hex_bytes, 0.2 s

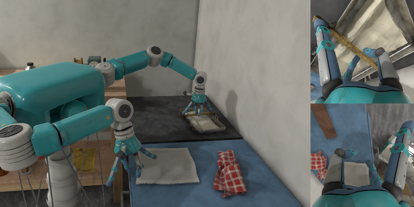R -55 542 714, 22 97 -12, -64 24 73, 31, tips 0 -22 123, 93 0 111, 0 22 123, -93 0 111. L 267 657 1433, 0 100 0, -28 0 96, 16, tips 0 12 123, 90 0 114, 0 -18 122, -90 0 113. Base. Camera 698, 1 39 92, 100 -3 0

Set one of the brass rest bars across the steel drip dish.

800800800800800800C14800800800800800800800800800800800800800800800800800800BD28008008008598007B48008078067CB8007D6800800800
